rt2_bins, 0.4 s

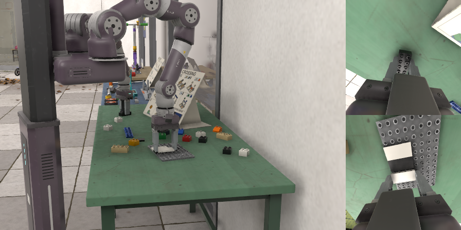R 274 -185 35, -1 0 -100, 99 -15 -1, 63. L 406 557 20, 1 0 -100, 27 -96 0, 31. Base. Camera -386 -1476 480, 46 86 -22, 88 -47 0

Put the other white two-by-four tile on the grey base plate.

0 127 128 125 127 128 130 111 128 128 128 128 128 128 255 128 128 128
